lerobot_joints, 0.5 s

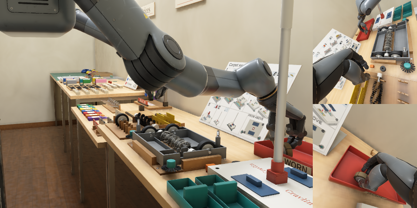R joints 31 19 -38 67 5 -57 54, 679 -161 878, 0 -1 -100, 99 -17 0, 26, tips 17 25 124, 25 68 125, 6 68 124, -13 41 63. L joints 7 87 -39 128 69 -31 -2, 446 260 973, -1 0 -100, -68 73 1, 12, tips 17 -33 123, 25 -61 125, 6 -61 124, -13 -40 66. Torso joints 796. Base. Camera 43 -846 1130, 34 92 -16, 94 -35 0
{"right_j1.pos": 31.1, "right_j2.pos": 19.1, "right_j3.pos": -38.2, "right_j4.pos": 67.1, "right_j5.pos": 4.6, "right_j6.pos": -56.7, "right_j7.pos": 53.7, "right_grip.pos": 27, "right_thumb_x.pos": 16.8, "right_thumb_y.pos": 25.5, "right_thumb_z.pos": 123.5, "right_index_x.pos": 25.5, "right_index_y.pos": 68.3, "right_index_z.pos": 124.8, "right_middle_x.pos": 5.6, "right_middle_y.pos": 67.8, "right_middle_z.pos": 124.3, "right_ring_x.pos": -13.3, "right_ring_y.pos": 41.1, "right_ring_z.pos": 63.3, "left_j1.pos": 7.5, "left_j2.pos": 87.3, "left_j3.pos": -38.8, "left_j4.pos": 128.4, "left_j5.pos": 68.7, "left_j6.pos": -30.9, "left_j7.pos": -1.9, "left_grip.pos": 12, "left_thumb_x.pos": 16.6, "left_thumb_y.pos": -32.6, "left_thumb_z.pos": 123.4, "left_index_x.pos": 24.8, "left_index_y.pos": -61.3, "left_index_z.pos": 124.6, "left_middle_x.pos": 5.6, "left_middle_y.pos": -60.7, "left_middle_z.pos": 124.3, "left_ring_x.pos": -13.1, "left_ring_y.pos": -39.9, "left_ring_z.pos": 66.4, "t1.pos": 795.9, "forward.pos": 0.0, "left.pos": 0.0, "turn_left.pos": 0.0}

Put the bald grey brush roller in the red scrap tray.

{"right_j1.pos": 30.7, "right_j2.pos": 20.6, "right_j3.pos": -36.7, "right_j4.pos": 73.2, "right_j5.pos": 5.7, "right_j6.pos": -61.8, "right_j7.pos": 52.2, "right_grip.pos": 31, "right_thumb_x.pos": 16.8, "right_thumb_y.pos": 22.4, "right_thumb_z.pos": 123.5, "right_index_x.pos": 25.5, "right_index_y.pos": 71.2, "right_index_z.pos": 124.8, "right_middle_x.pos": 5.6, "right_middle_y.pos": 71.8, "right_middle_z.pos": 124.3, "right_ring_x.pos": -13.4, "right_ring_y.pos": 40.9, "right_ring_z.pos": 65.5, "left_j1.pos": 7.4, "left_j2.pos": 87.4, "left_j3.pos": -38.8, "left_j4.pos": 128.4, "left_j5.pos": 68.6, "left_j6.pos": -30.9, "left_j7.pos": -1.8, "left_grip.pos": 13, "left_thumb_x.pos": 16.7, "left_thumb_y.pos": -32.4, "left_thumb_z.pos": 123.4, "left_index_x.pos": 24.8, "left_index_y.pos": -61.9, "left_index_z.pos": 125.1, "left_middle_x.pos": 5.6, "left_middle_y.pos": -60.6, "left_middle_z.pos": 124.7, "left_ring_x.pos": -13.2, "left_ring_y.pos": -40.3, "left_ring_z.pos": 66.3, "t1.pos": 795.9, "forward.pos": -0.1, "left.pos": 0.0, "turn_left.pos": 0.0}
